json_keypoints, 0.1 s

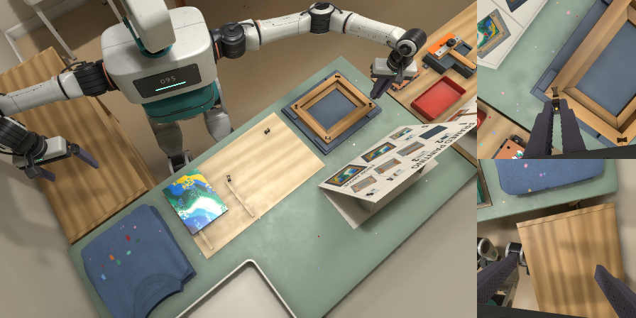R 310 -370 207, 0 0 -100, 0 -100 0, 128. L 304 715 102, -1 0 -100, -41 -91 0, 12. Base. Camera 764 84 1027, -37 6 -93, 29 95 -5
{"right": {"points": [309.9, -370.0, 326.6, 310.2, -295.9, 206.7, 309.9, -443.9, 206.5]}, "left": {"points": [304.9, 715.2, 221.7, 297.2, 700.8, 101.7, 310.4, 729.8, 101.6]}, "base": [0.0, 0.0, 0.000]}

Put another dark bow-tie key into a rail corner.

{"left": {"points": [308.3, 714.2, 214.7, 303.1, 705.1, 94.7, 311.4, 723.3, 94.6]}}
